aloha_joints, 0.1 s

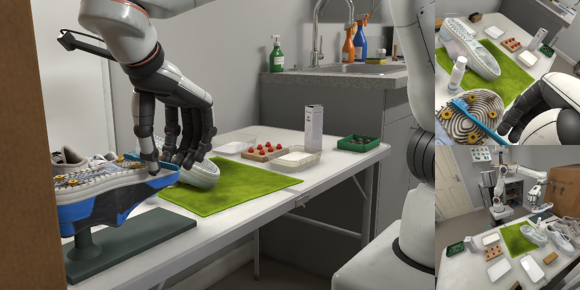R joints -53 15 93 -71 117 98, 454 302 864, 11 1 -99, 20 -98 2, 22, tips 21 45 176, 29 88 178, 6 88 178, -18 89 173, -39 92 155. Torso joints 282. Base. Camera -112 767 1072, 66 -71 -24, -74 -67 -3
[-0.931, 0.254, 1.621, -1.232, 2.042, 1.714, 0.16, 0.021, 0.045, 0.176, 0.029, 0.088, 0.178, 0.006, 0.088, 0.178, -0.018, 0.089, 0.173, -0.039, 0.092, 0.155, 0.282, 0.000, 0.000, 0.000]

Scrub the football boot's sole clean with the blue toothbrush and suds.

[-0.930, 0.255, 1.619, -1.232, 2.043, 1.713, 0.14, 0.021, 0.047, 0.176, 0.029, 0.085, 0.178, 0.006, 0.086, 0.178, -0.018, 0.087, 0.173, -0.039, 0.089, 0.155, 0.282, 0.000, 0.000, 0.000]
